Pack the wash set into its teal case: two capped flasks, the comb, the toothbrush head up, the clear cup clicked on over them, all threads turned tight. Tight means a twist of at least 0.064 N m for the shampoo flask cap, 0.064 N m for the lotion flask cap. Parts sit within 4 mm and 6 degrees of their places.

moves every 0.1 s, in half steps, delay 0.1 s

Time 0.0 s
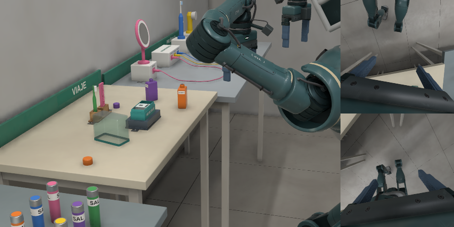C519 R601586672499600500570501571110e672544694 L546596612500600501431500428110e518555544

hold
B503500502
B511500506
B522499512
B533499518
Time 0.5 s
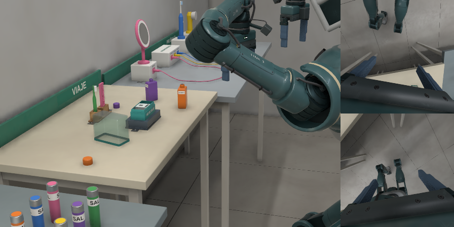C519 R598586673499600500569501572110e670544695 L544596613499600501432500427110e518555544

B543500523
B552500528
B559500532
B564500535
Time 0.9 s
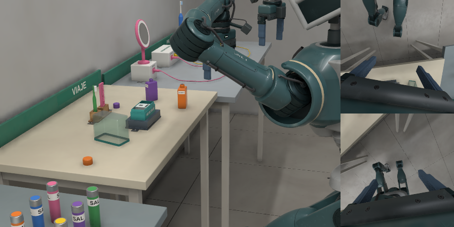C519 R579586684499600500564501577110e651544709 L529596620499600501437500422110e509555549

B568500537
B570500538
B570500539
B568500538
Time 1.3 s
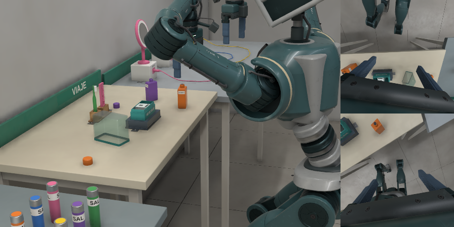C519 R548586697499600500555501583110e618544730 L505596628500600501446500416110e493555555

B565500536
B560500533
B552500529
B544500524
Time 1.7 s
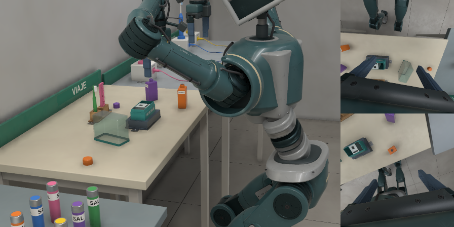C519 R518586707500600499547501589110e583544746 L483596633500600501455500411110e477555559

B535500519
B524500513
B513500507
hold
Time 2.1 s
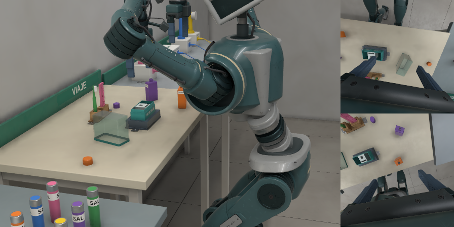C519 R502586710500600499542501591110e563544754 L471596635500600501459500409110e468555561

hold
hold
hold
hold
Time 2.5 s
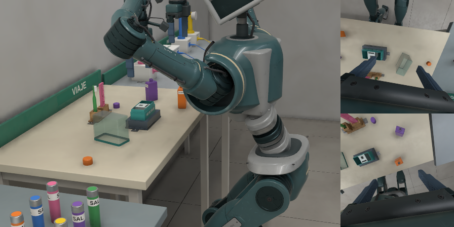C519 R502586710499600499542501591110e562544754 L471596635499600501459500409110e468555561

hold
E500502
E497517
E492542
E487563
E487567
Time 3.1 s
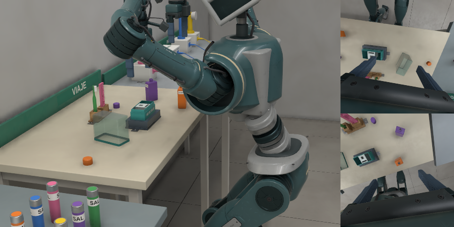C519 R502586710499600499542501591110e562544754 L471596635499600501459500409110e468555561

E490548
hold
hold
hold
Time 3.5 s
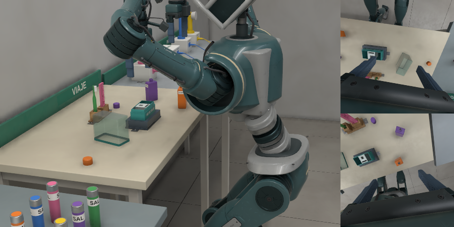C519 R502586710499600499542501591110e562544754 L471596635499600501459500409110e468555561

hold
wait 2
R505510503500486500500 L496500493500488500500
R510528505500472500460 L487500485500470500460
R515560506500466500460 L469500464500440500460
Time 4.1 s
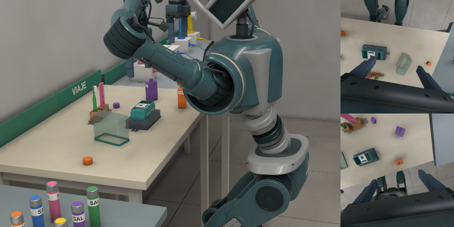C519 R503587710499600500539501592110e562545754 L471596634499600501462500408110e468555561

R512588504501468497460e499532528 L451500442500414500460e523518448
R507606502501480497463e493532523 L436502422500400500460e527528436
R503610501500492500500e488530521 L429510412500396500460e527538436
R500608500e483530518 L425538407498396501464e523554435
